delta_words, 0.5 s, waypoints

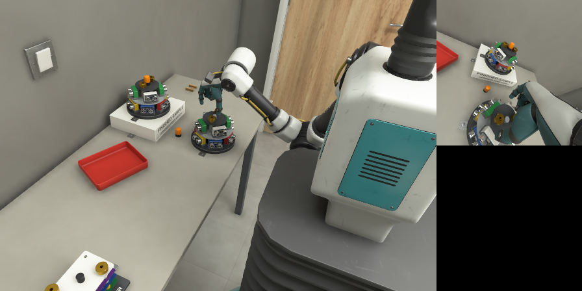R 15 576 927, 0 100 -1, -65 0 76, 51, tips 16 2 125, 15 92 126, 6 43 74, -10 40 66, -21 39 60. Base. Camera 737, 5 63 78, 100 -7 0

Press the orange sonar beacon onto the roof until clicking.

R left 74 down 44 away 22 cw 31 close 26t500517500i500483499m500500500r500500499l500500500 B500500500
